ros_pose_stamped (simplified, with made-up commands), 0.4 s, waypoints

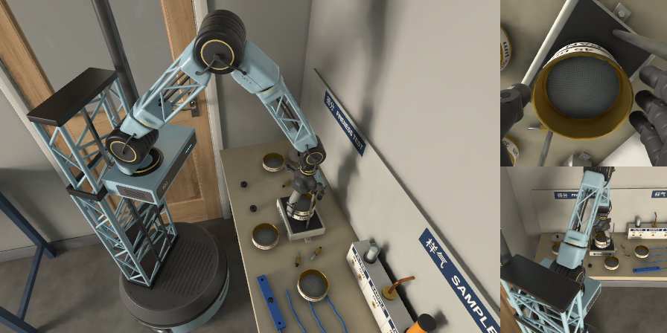R 656 120 117, 0 0 -100, 49 87 0, 121, tips 0 -72 176, 30 70 178, 0 72 178, -30 70 178. Base. Camera 689 -664 1093, -21 67 -71, 96 28 -2
pose: {position: {x: 0.6560, y: 0.1200, z: 0.1169}, orientation: {x: -0.254, y: -0.967, z: 0.000, w: 0.001}}
gripper: {position: 0.1207}
thumb: {thumb_x: 0.0000, thumb_y: -0.0724, thumb_z: 0.1757}
index: {index_x: 0.0303, index_y: 0.0698, index_z: 0.1785}
middle: {middle_x: 0.0000, middle_y: 0.0717, middle_z: 0.1782}
ring: {ring_x: -0.0303, ring_y: 0.0703, ring_z: 0.1784}
base: {forward: 0.0000, left: 0.0000, turn_left: 0.000}

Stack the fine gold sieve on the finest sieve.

pose: {position: {x: 0.6487, y: 0.1115, z: 0.2662}, orientation: {x: -0.227, y: -0.974, z: 0.002, w: 0.001}}
thumb: {thumb_x: 0.0000, thumb_y: -0.0732, thumb_z: 0.1757}
index: {index_x: 0.0303, index_y: 0.0702, index_z: 0.1784}
middle: {middle_x: 0.0000, middle_y: 0.0706, middle_z: 0.1781}
ring: {ring_x: -0.0303, ring_y: 0.0708, ring_z: 0.1783}
base: {forward: 0.0001, left: 0.0000, turn_left: 0.000}
